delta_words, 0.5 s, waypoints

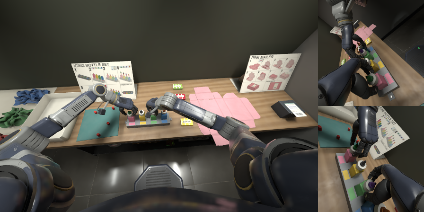R -39 590 366, 2 100 0, -67 1 75, 38, tips 15 20 125, 24 72 125, 6 73 126, -10 43 56, -22 41 51. L -189 591 354, -1 100 0, -100 -1 -7, 38, tips 15 -20 124, 24 -72 126, 6 -73 125, -10 -43 56, -21 -41 51. Base. Camera 710, 0 82 57, 100 0 0

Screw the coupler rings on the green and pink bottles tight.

R right 1 away 1 tipnear 1 ccw 51 open 3t500498500i499502500m500502499r500499507l500499506 L right 1 ccw 51 open 4t500501500i500497500m500498500r500501506l500502506 B500500500
